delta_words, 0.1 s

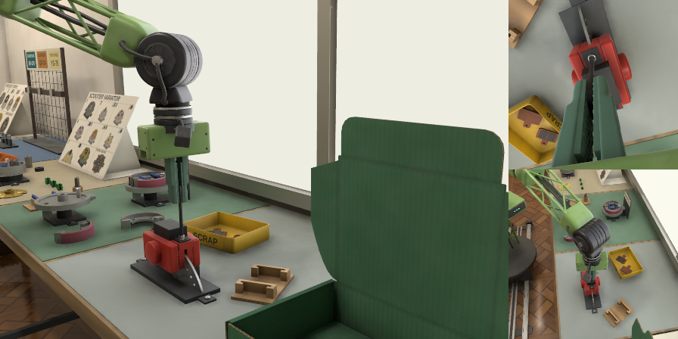R -134 248 864, 1 100 -2, -84 0 -54, 4. Base. Camera 395, 0 21 98, 100 2 0

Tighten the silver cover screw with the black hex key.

R right 2 down 1 away 1 cw 19 close 4 B500500500
